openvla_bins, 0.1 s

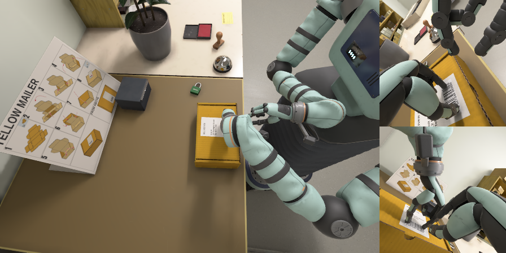R 203 -21 602, -62 32 72, -75 -52 -41, 7, tips 13 25 104, 13 53 105, 5 37 62. L 133 -1 654, 7 43 90, 12 89 -43, 20, tips 13 -16 104, 13 -61 105, 5 -37 62. Base. Camera 680, -7 -43 -90

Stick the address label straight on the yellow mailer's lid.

126 118 128 128 128 128 64 128 124 128 128 133 128 128 128 128 127 122 115 128 128 128 124 128 134 127 128 122 127 128 128 128 128 128 128
